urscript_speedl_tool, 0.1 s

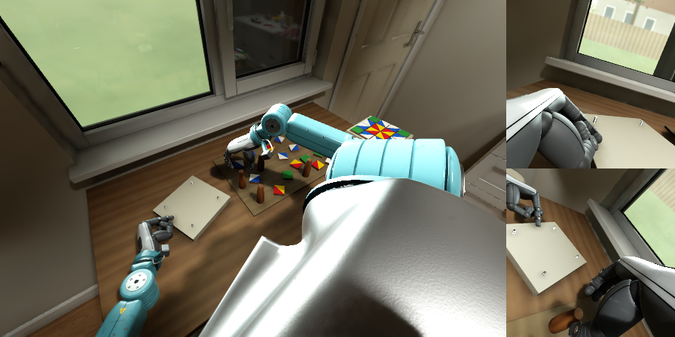R -43 486 468, -1 100 -1, -95 0 33, 45, tips 15 16 125, 21 76 125, 4 76 125. L -263 572 321, 37 47 80, 86 16 -48, 0, tips 21 -44 80, 18 -47 124, 6 -43 74. Base. Head -57 47. Camera 1383, 0 73 69, 100 0 0

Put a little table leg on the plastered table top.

speedl(in_tool([0.000, -0.004, 0.003, 0.00, 0.00, 0.00]), a=5) # right
rq_move(153) # right
set_thumb([0.005, 0.034, -0.005]) # right
set_index([0.000, -0.033, -0.005]) # right
set_middle([0.000, -0.024, 0.000]) # right
speedl(in_tool([-0.018, 0.002, 0.012, 0.00, 0.00, 0.00]), a=5) # left
rq_move(255) # left
set_thumb([0.000, 0.000, 0.000]) # left
set_index([0.000, 0.000, 0.000]) # left
set_middle([0.000, 0.000, 0.000]) # left
set_base([0.000, 0.000, 0.00])
set_head([0.00, 0.00])
